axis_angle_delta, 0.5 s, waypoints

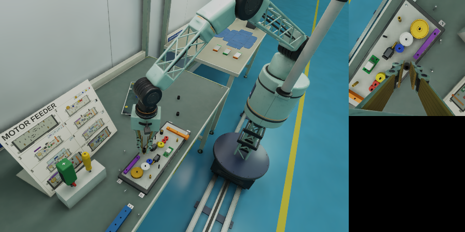R 465 844 870, 0 0 -100, 86 50 0, 17. Base. Camera 113 1393 1705, 28 -68 -68, -86 -49 13

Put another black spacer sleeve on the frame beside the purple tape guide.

position: 0.0 0.0 -1.8; rotation: -0.89 0.46 -0.04 0.1; gripper: 2.8
base: 0.0 0.0 0.0
